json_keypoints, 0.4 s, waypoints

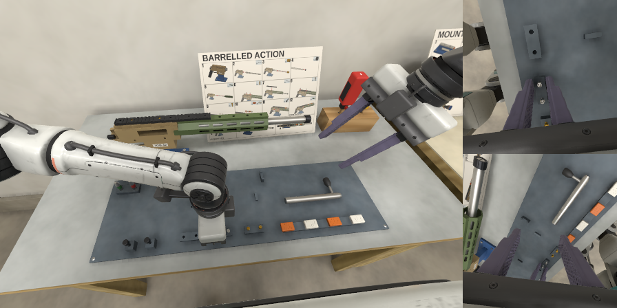R 399 -265 1023, 16 34 -92, -90 -32 -28, 66. L 311 15 833, 0 0 -100, 100 0 0, 22. Base. Head -6 51. Camera 146 -8 1344, 63 -6 -78, -10 -99 0
{"right": {"points": [380.1, -305.9, 1133.6, 438.5, -250.6, 1034.6, 360.4, -278.4, 1010.6]}, "left": {"points": [310.8, 14.7, 952.8, 331.7, 14.7, 832.8, 290.0, 14.8, 832.8]}, "base": [0.0, 0.0, 0.000], "head": [-0.103, 0.888]}

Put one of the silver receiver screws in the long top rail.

{"right": {"points": [380.4, -305.2, 1134.1, 438.9, -250.5, 1034.9, 360.7, -277.8, 1011.1]}, "left": {"points": [310.8, 14.4, 952.4, 321.0, 14.5, 832.4, 301.0, 14.5, 832.4]}}
